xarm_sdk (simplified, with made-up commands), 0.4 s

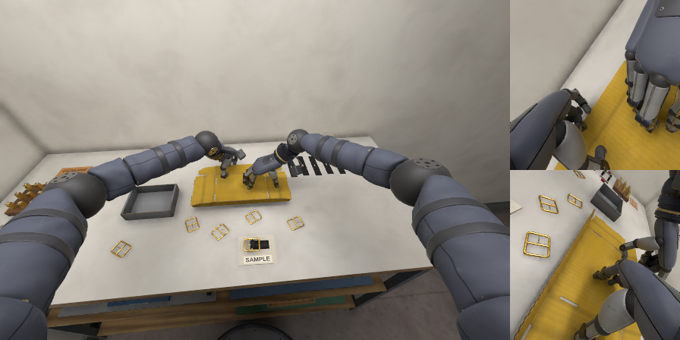R 598 -29 14, 1 0 -100, -1 100 0, 92, tips 14 -4 125, 22 97 127, 5 108 124, -13 102 122, -28 101 104. L 665 96 20, -6 2 -100, -94 35 6, 36, tips 16 -13 109, 14 -86 111, 7 -43 75, -10 -40 66, -22 -39 60. Base. Head 0 46. Camera 124 0 582, 70 0 -72, 0 -100 0
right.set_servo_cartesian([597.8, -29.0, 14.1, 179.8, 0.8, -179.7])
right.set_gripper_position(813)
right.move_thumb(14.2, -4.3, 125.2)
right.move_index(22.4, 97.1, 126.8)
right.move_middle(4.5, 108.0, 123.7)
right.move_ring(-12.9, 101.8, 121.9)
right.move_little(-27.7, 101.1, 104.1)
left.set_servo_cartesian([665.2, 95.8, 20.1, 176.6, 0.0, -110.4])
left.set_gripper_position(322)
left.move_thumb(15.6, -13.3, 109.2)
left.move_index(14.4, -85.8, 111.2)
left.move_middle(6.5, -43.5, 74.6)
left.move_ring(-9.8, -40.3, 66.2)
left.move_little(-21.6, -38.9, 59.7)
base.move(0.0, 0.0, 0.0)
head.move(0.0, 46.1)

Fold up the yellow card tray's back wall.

right.set_servo_cartesian([597.5, -36.0, -14.7, 181.8, 0.0, -180.0])
right.set_gripper_position(681)
right.move_thumb(15.9, 16.9, 127.6)
right.move_index(20.3, 90.1, 128.1)
right.move_middle(3.8, 99.6, 126.1)
right.move_ring(-12.8, 102.0, 121.8)
right.move_little(-27.5, 100.5, 104.4)
left.set_servo_cartesian([652.2, 93.4, 19.7, 175.8, -0.2, -110.8])
left.set_gripper_position(250)
left.move_thumb(15.5, -13.2, 109.2)
left.move_index(17.4, -68.7, 106.6)
left.move_ring(-9.8, -40.4, 66.7)
left.move_little(-21.4, -38.9, 59.8)
